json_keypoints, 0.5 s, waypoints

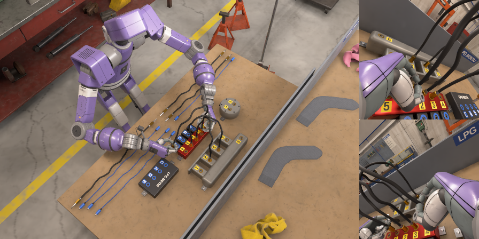R 565 -176 156, 24 89 -39, 97 -26 0, 0, tips 18 37 105, 19 55 107, 6 45 63, -10 43 56. L 591 -5 89, -4 -92 -39, -99 -1 13, 0, tips 16 -37 106, 19 -55 109, 6 -46 62, -10 -44 55. Base. Camera 1137 -776 1639, -36 41 -84, 77 64 -3
{"right": {"points": [536.5, -282.9, 203.0, 555.1, -173.6, 156.2, 574.5, -178.7, 156.2], "thumb": [18.3, 37.5, 105.2], "index": [18.9, 55.5, 107.4], "middle": [6.4, 45.2, 63.1], "ring": [-10.2, 43.2, 55.6]}, "left": {"points": [595.9, 105.7, 135.0, 581.4, -5.0, 90.0, 601.2, -4.7, 87.4], "thumb": [16.0, -37.0, 105.8], "index": [18.5, -55.4, 108.8], "middle": [6.4, -45.5, 62.2], "ring": [-10.1, -43.8, 55.1]}, "base": [0.0, 0.0, 0.000]}

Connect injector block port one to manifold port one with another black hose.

{"right": {"points": [545.2, -281.3, 203.4, 567.6, -173.2, 155.4, 586.9, -179.1, 155.4], "thumb": [21.9, 63.3, 85.9], "index": [24.9, 29.3, 86.2], "middle": [6.5, 44.4, 63.7], "ring": [-10.2, 42.4, 56.3]}, "left": {"points": [595.9, 106.1, 118.4, 581.4, -4.5, 73.1, 601.2, -4.2, 70.4], "thumb": [21.6, -62.0, 88.2], "index": [24.7, -31.2, 88.2], "middle": [6.4, -45.5, 61.7], "ring": [-10.1, -43.8, 55.2]}, "base": [0.0, 0.1, 0.000]}
